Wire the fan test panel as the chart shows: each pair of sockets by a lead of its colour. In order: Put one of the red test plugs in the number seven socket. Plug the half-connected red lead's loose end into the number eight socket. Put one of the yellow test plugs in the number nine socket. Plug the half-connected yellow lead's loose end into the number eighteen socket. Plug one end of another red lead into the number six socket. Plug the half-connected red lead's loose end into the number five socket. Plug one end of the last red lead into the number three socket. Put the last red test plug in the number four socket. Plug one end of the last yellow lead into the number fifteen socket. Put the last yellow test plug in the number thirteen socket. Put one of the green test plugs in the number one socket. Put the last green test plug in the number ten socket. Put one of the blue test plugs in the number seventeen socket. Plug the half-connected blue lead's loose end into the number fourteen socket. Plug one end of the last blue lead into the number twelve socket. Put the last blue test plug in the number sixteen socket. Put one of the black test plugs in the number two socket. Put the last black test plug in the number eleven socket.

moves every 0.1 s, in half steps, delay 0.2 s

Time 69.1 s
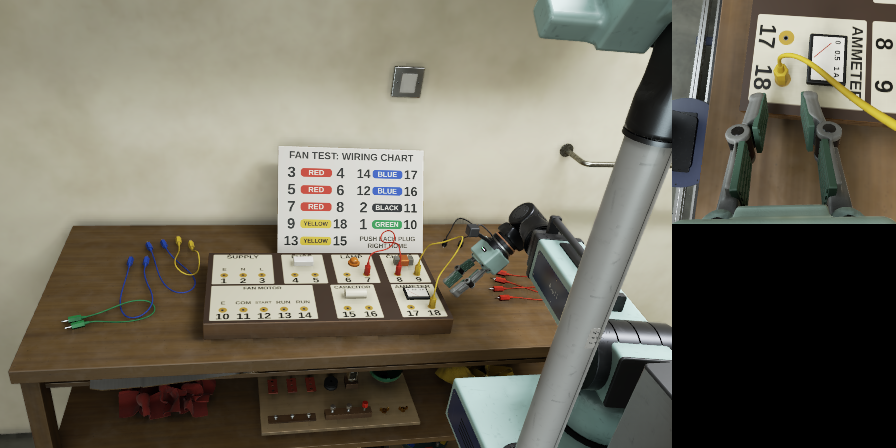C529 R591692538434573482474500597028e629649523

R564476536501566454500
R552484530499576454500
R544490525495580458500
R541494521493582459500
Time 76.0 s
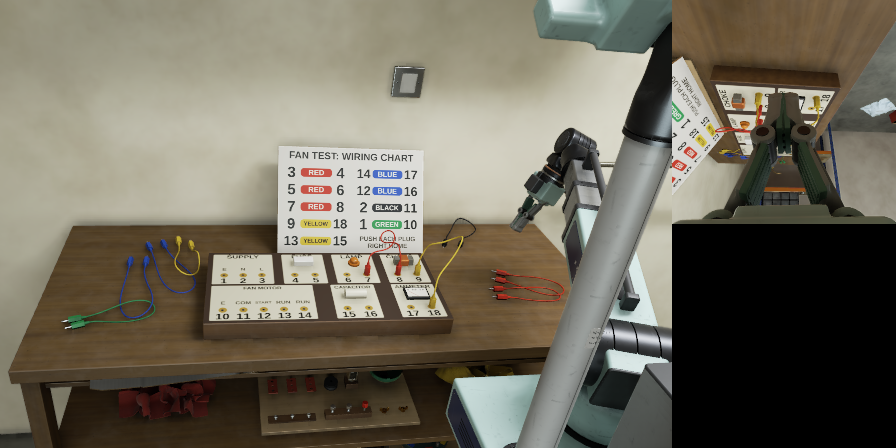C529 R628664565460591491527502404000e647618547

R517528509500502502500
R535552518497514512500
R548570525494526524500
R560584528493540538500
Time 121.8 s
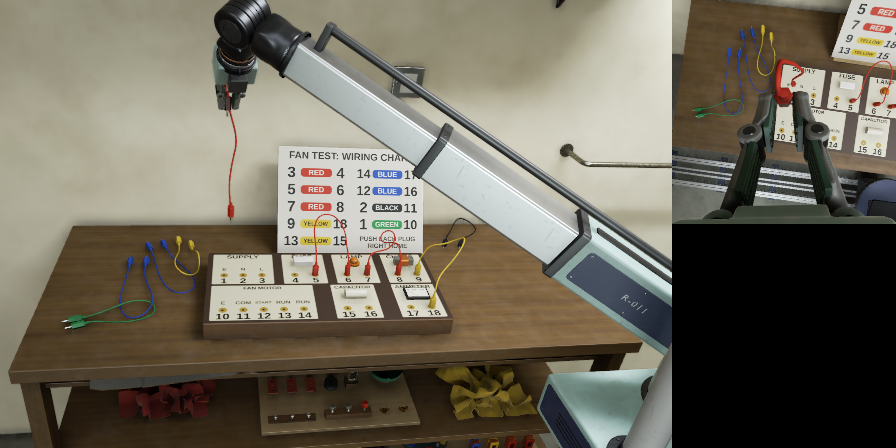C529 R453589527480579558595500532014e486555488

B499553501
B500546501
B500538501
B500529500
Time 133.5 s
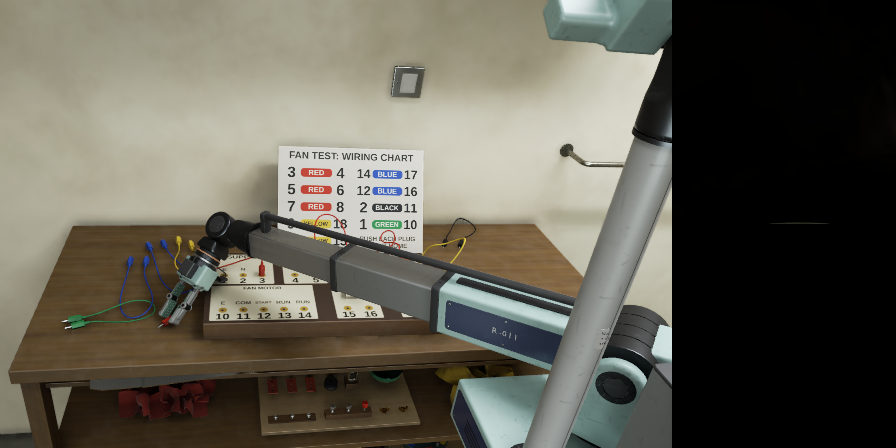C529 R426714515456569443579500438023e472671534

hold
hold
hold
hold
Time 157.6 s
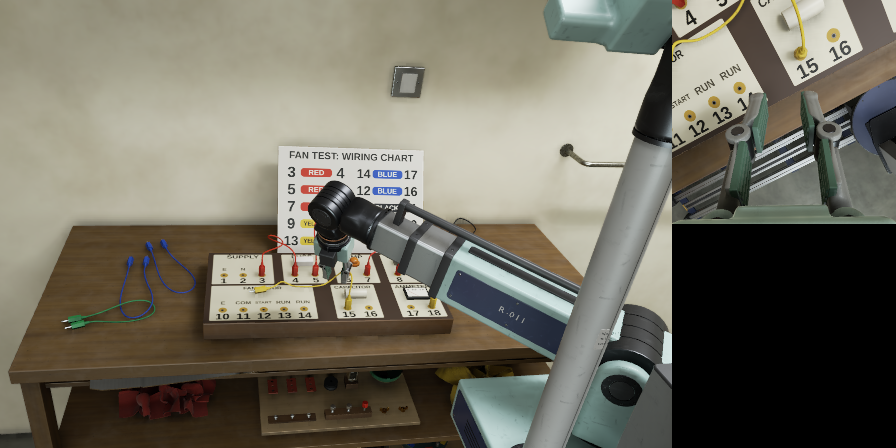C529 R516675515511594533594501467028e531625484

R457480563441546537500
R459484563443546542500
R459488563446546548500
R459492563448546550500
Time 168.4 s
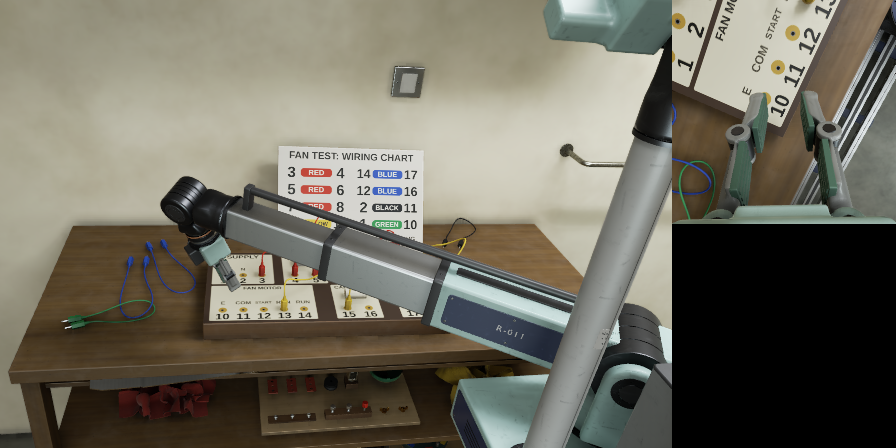C529 R457682509529594520556500417028e465631488

R397522508461518567500
R397526510462518569500
R399530512464518569500
R401530510466518572500
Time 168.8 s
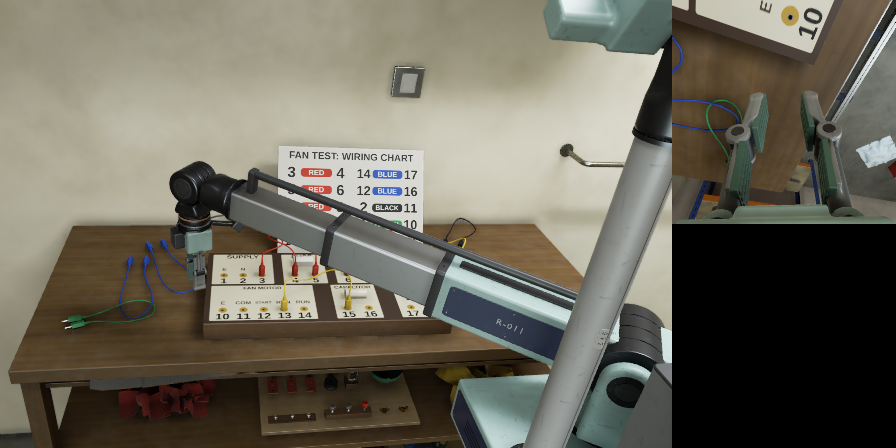C529 R440684510495600497548500412028e465629500

R401532510468518572500
R401536510470518572500
R395538510474518570500
R391542507477518566500
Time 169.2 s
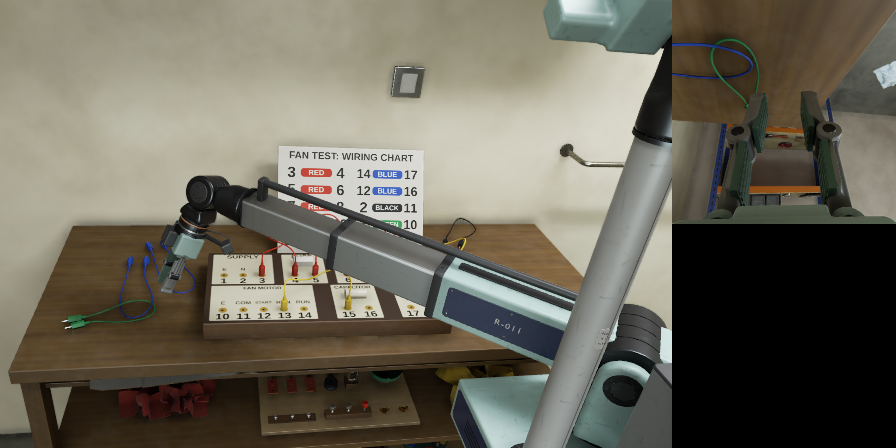C529 R423689511457588481539499408028e470638510

R387546503482514555500
R390550501489510541500
R410546497494506524500
R436538493497504512500
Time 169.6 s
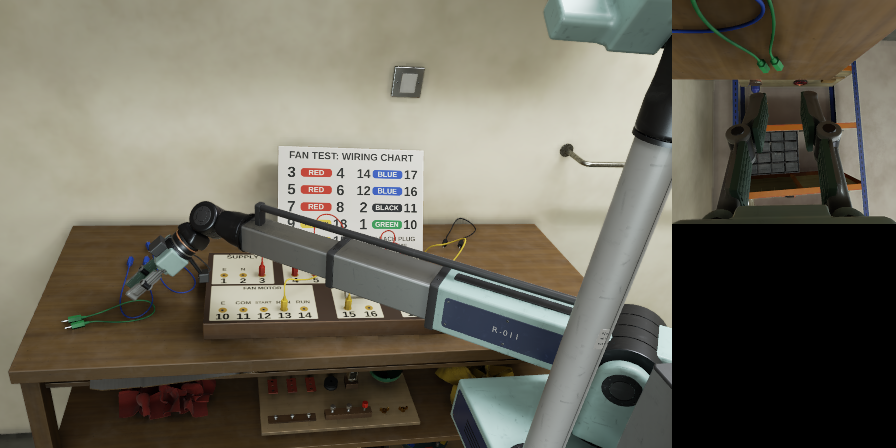C529 R405695512428565476531499405028e469655514

R466522493
R486512497
hold
hold
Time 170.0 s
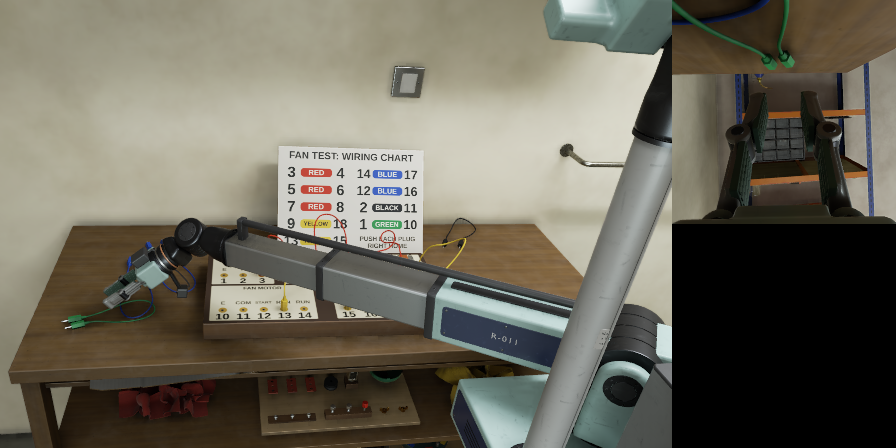C529 R395701512423559476529500404028e461664514

hold
R494506500500498500492
R484512497500494500500
R468522493500480500500
R455532490500468500500
R447542488500462500500
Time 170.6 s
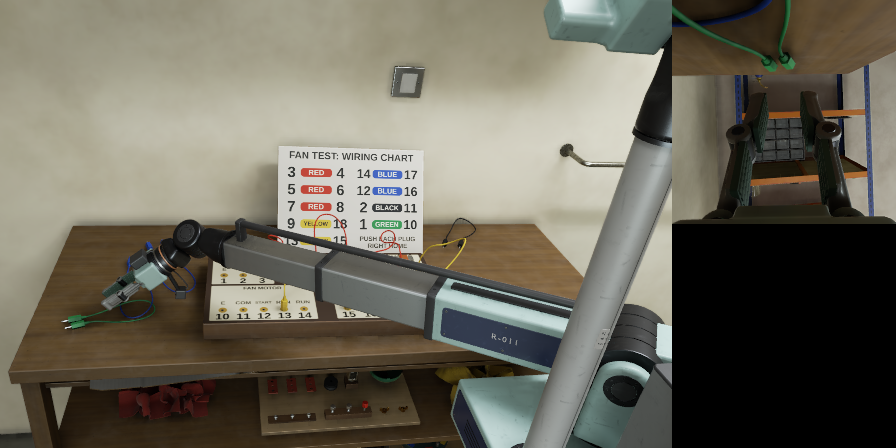C529 R394702511423559476530500405022e460666514

R445548484500466500500
R455542484
R467532485
R469516482500496500500
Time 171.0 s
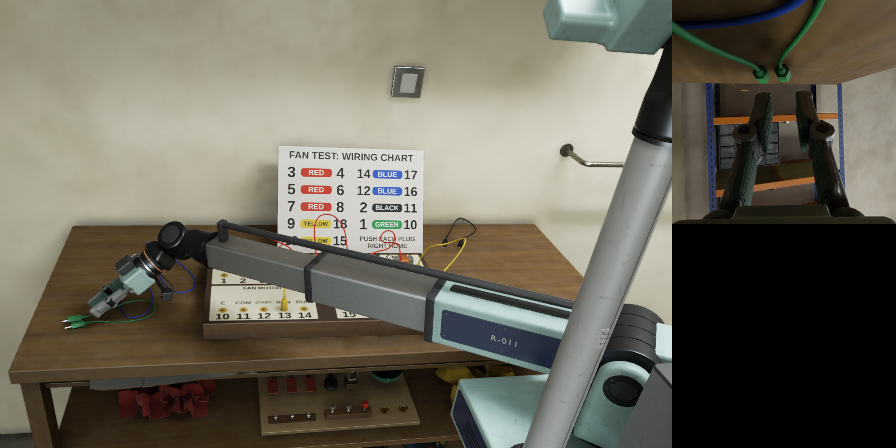C529 R386708509428559462547500411020e449671520

R464506477
R454502472
R454502472
R463500481
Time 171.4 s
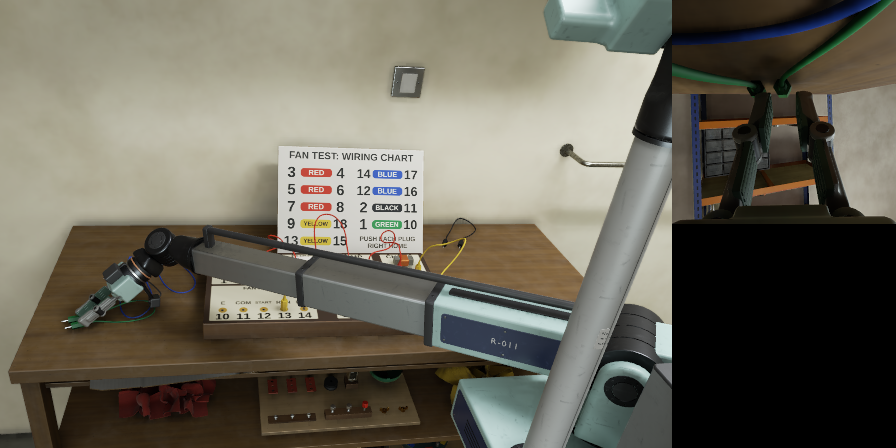C529 R380712507430559459551500414020e442675519

R481498490
R506498504
R525500514
R531506516
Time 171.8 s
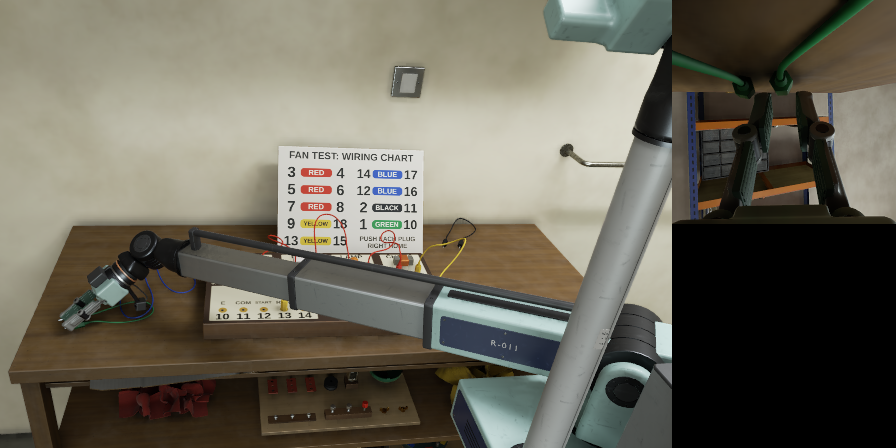C529 R374712503430559459551500414020e436675516

R527512514
R515512509
hold
hold
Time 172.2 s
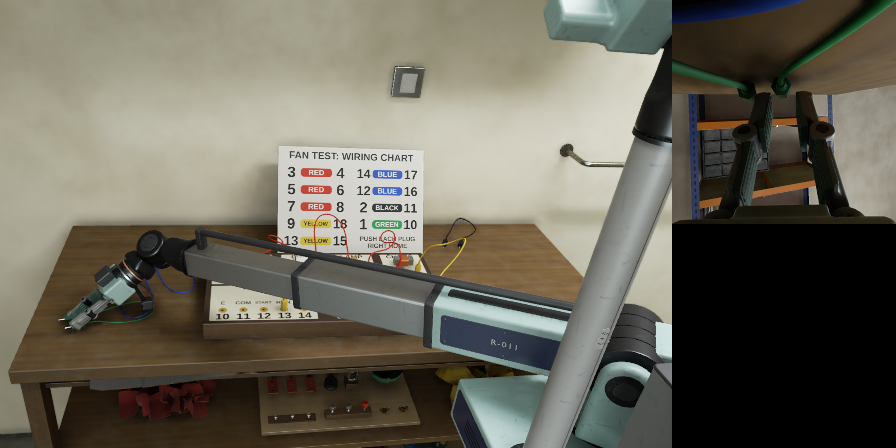C529 R378713505430559459551500414020e440676518

hold
R500500500500500500480
hold
hold
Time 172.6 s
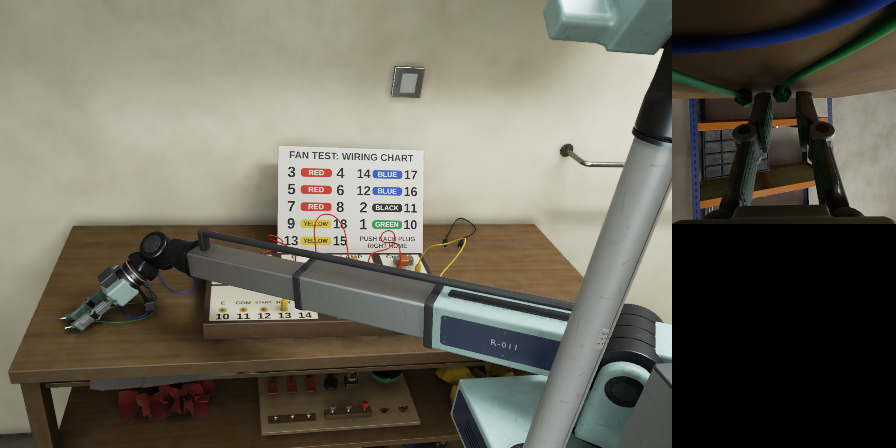C529 R379714506430559459551500414020e441676519

hold
hold
hold
hold
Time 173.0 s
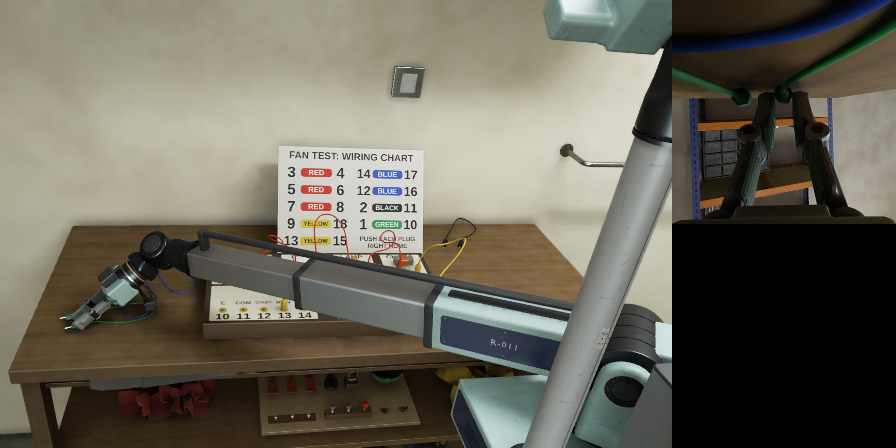C529 R379714506430559459551500414014e441676519

hold
R502486500
R506466502
R510430501502498498500
R514398501504494494500
R514370495507484489500
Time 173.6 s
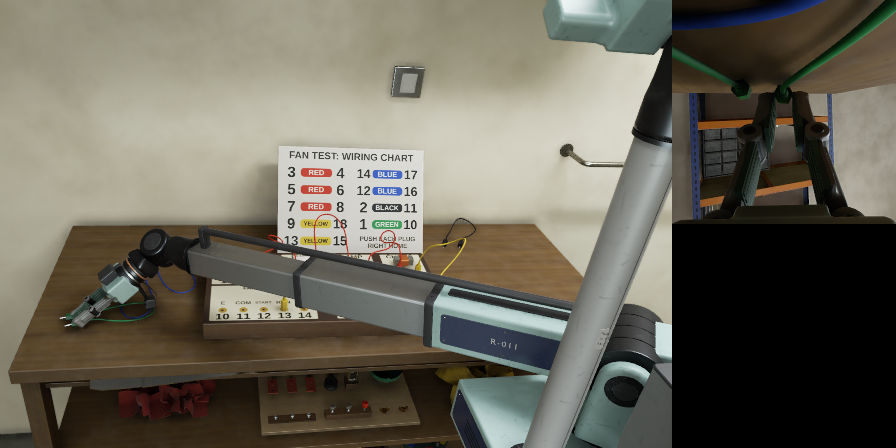C529 R379711506430559459551500414014e441675519

R515358493512474481500
R515356487518462475500
R513362483524452472500
R512366477528446472500
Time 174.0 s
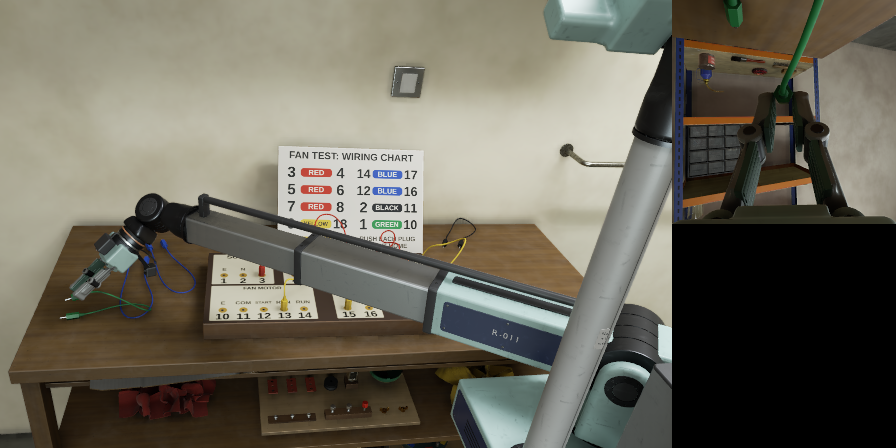C529 R381690505439565456559500419014e440655519

R510368473530442472500
R511370465532442474500
R513370461534442477500
R517372461536442479500
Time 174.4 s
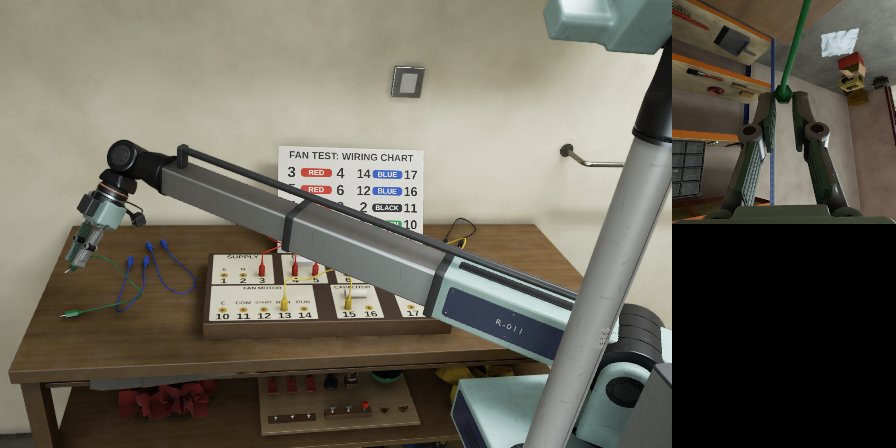C529 R383671502460579453577501437014e429628519

R521372464537440483500
R524372470539440487500
R530374476539440491500
R535378489539440493500
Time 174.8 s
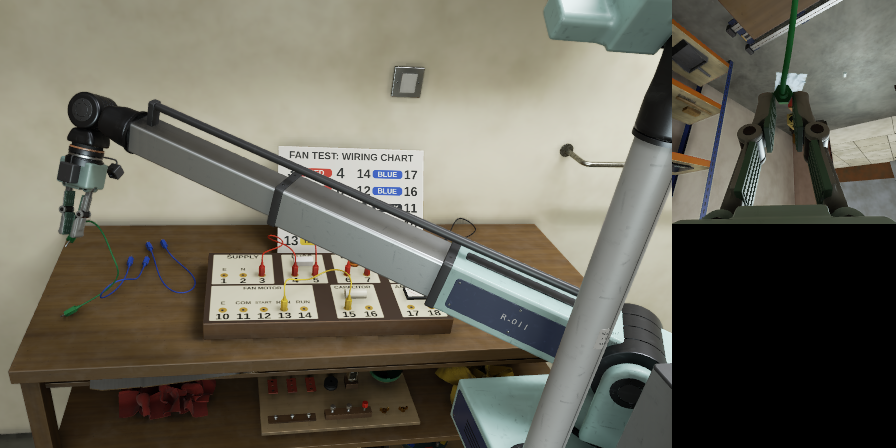C529 R386647495488592463595501470014e417602510

R540388499536440497500
R550414508534440501500
R559450515530444502500
R571514522524452504500
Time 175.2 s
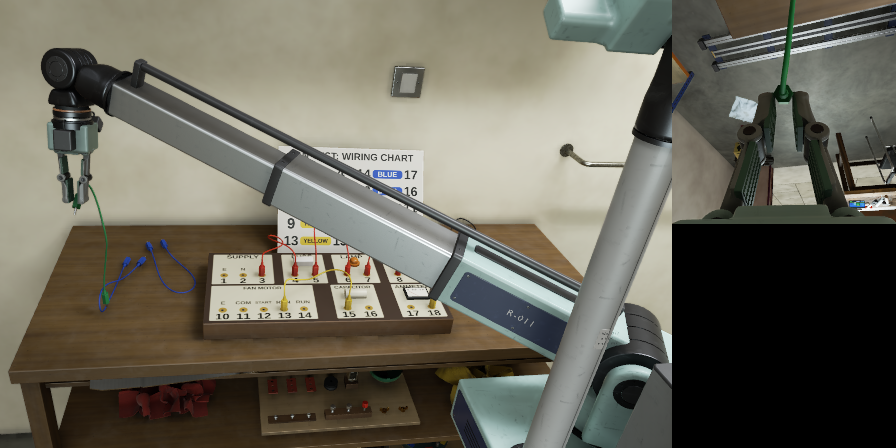C529 R392627494500598482600501504014e414580498

R576574526516462503500
R580624532508474501500
R579648536504484500500
R577654540508490503500
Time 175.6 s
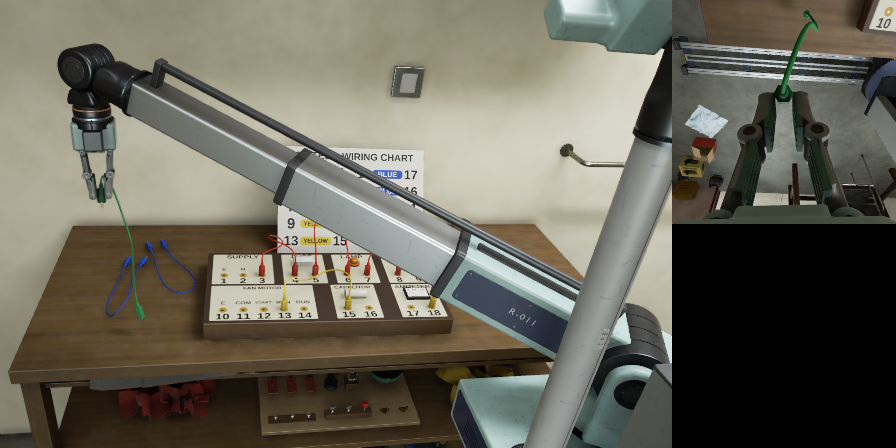C529 R403630497501600495595500530014e424578493

R575652544517492507500
R574642550531494512500
R576630556541494515500
R579610570549496518500
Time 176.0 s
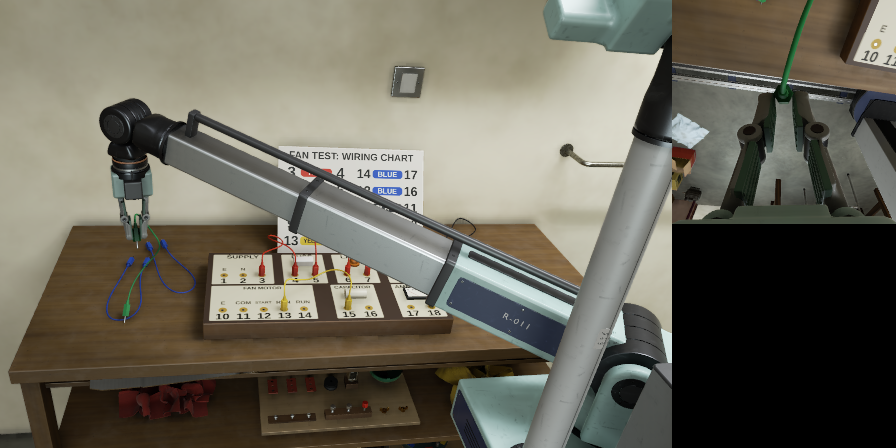C529 R415652503500600499593500536014e437600495

R580592585551496520500
R580572601552496522500
R580556611550496522500
R581550617547498520500
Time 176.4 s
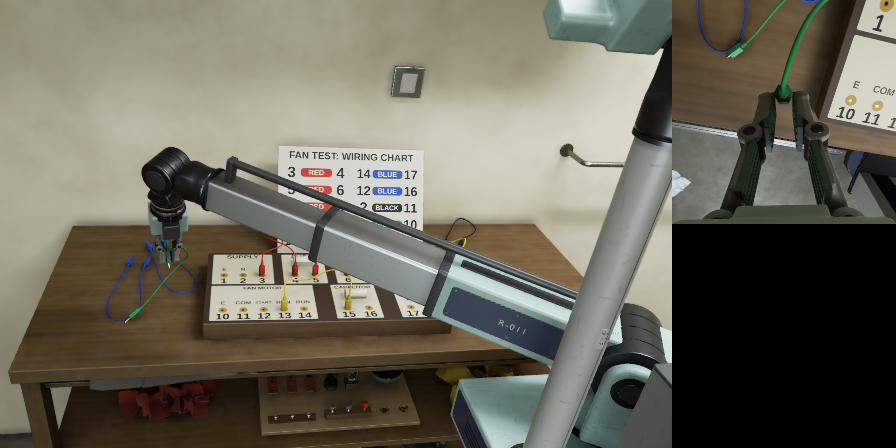C529 R429673516489596526592500539014e456620492

R583550617541498517500
R580560609529500512500
R573570592517500507500
R555566565
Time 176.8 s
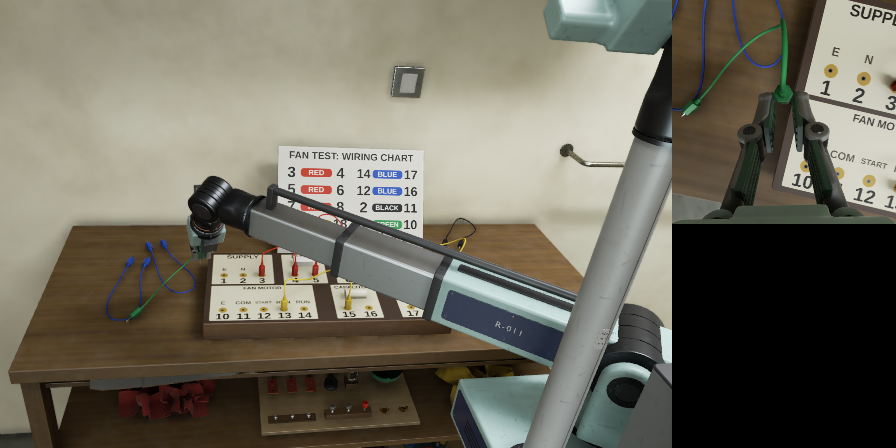C529 R440681532479586547592500540014e475634495

R539554541
R521530520
hold
hold
